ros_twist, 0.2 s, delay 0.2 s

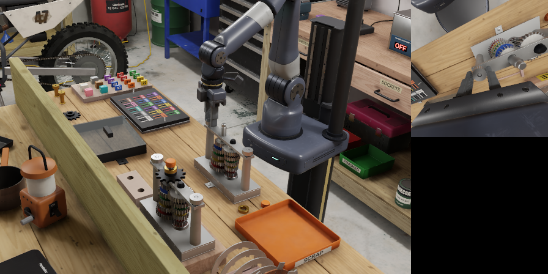R 387 -22 172, -1 0 -100, 29 96 0, 32. Base. Camera 1420 1095 959, -59 -65 -49, -75 66 3

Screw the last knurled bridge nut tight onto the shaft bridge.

twist: {linear: {x: 0.000, y: 0.000, z: 0.000}, angular: {x: 0.00, y: 0.00, z: -1.75}}
gripper: {position: 0.000}
cmd_vel: {linear: {x: 0.000, y: 0.000}, angular: {z: 0.00}}
